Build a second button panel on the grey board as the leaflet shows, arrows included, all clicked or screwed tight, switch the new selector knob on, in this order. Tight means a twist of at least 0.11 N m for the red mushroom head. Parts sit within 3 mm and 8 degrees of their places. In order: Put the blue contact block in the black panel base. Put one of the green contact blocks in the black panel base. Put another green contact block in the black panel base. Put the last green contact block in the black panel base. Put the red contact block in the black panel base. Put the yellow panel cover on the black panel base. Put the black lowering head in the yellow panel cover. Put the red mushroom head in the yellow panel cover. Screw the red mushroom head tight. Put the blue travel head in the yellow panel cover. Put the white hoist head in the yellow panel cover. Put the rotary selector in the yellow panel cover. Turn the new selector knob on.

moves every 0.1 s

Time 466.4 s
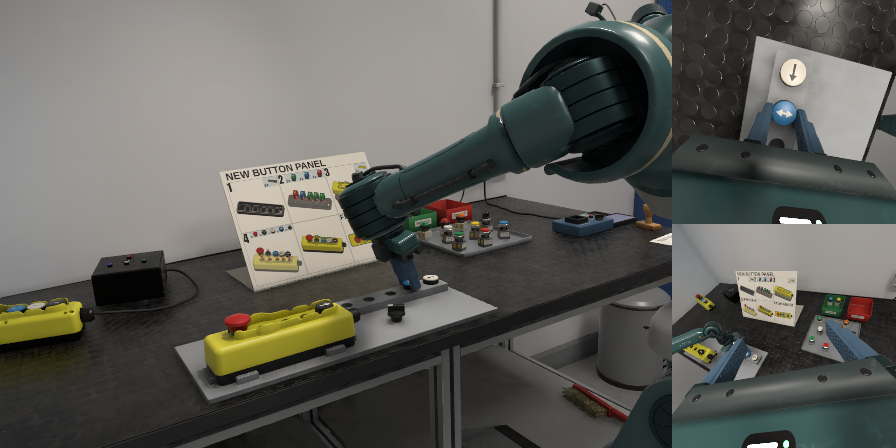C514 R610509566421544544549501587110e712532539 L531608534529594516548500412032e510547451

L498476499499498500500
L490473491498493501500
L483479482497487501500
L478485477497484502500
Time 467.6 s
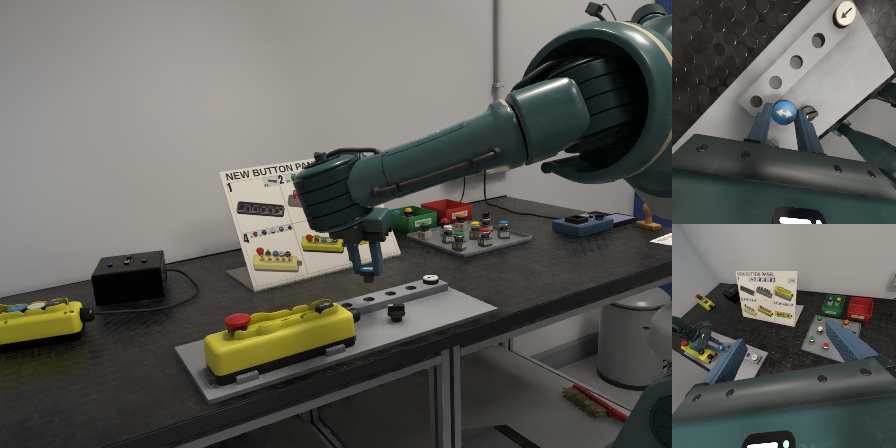C514 R610509566421544544549501587110e712532539 L507591511511597522591499458032e496536423

L477492475499482501500
L477492475500482501500
L477492476501482501500
L477492476501482501500
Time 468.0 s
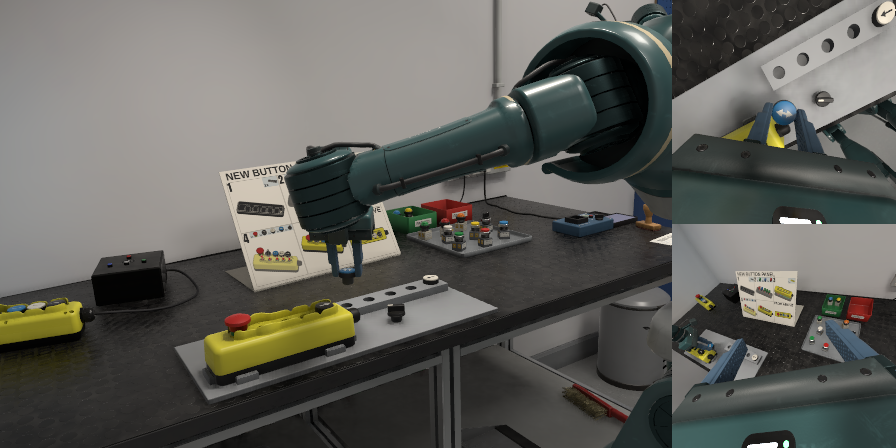C514 R610509566421544544549501587110e712532539 L497588500503597525599501483032e494533412

L476492476501482501500
L476492475501482501500
L477492475502483501500
L477493475502482501500
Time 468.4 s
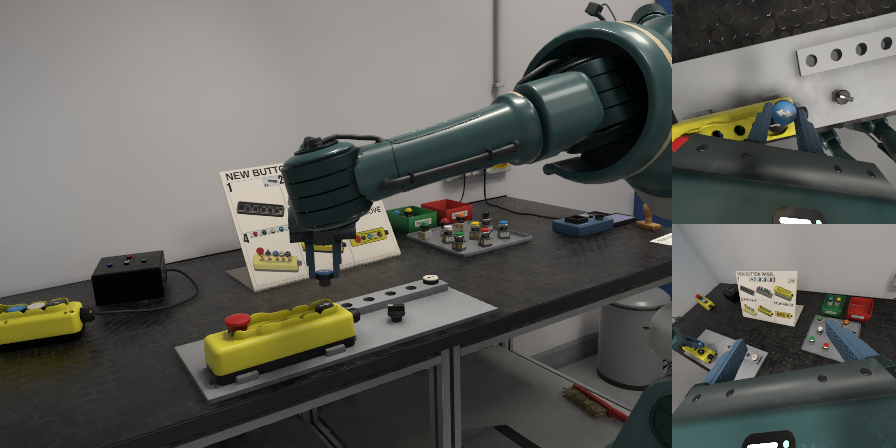C514 R610509566421544544549501587110e712532539 L487584490495596527599502510032e495529400

L477492476503482500500
L477492476503482500500
L477494475503483500500
L478503477503484501500
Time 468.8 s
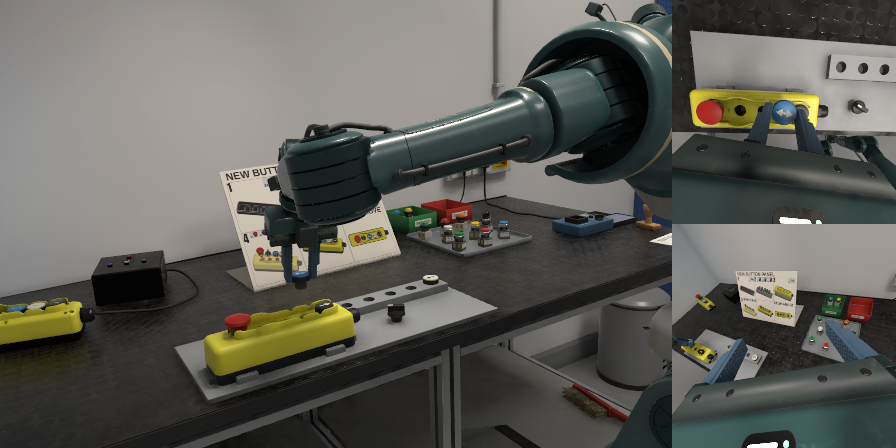C514 R610509566421544544549501587110e712532539 L477581480488595529594501535032e497525390

L481514480503485501500
L489524487502491500500
L496526495501497500500
L500517500
